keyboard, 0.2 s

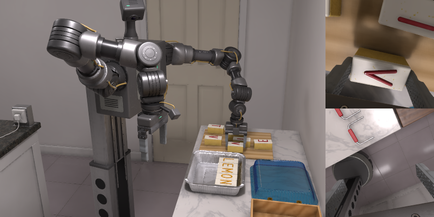R -43 513 1016, 0 100 0, -45 0 -89, 110. L 357 875 1747, 0 100 0, 97 0 -23, 80. Base. Camera 932, -1 35 94, 100 3 0

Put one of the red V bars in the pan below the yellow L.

L> a2 r33 s2 x1
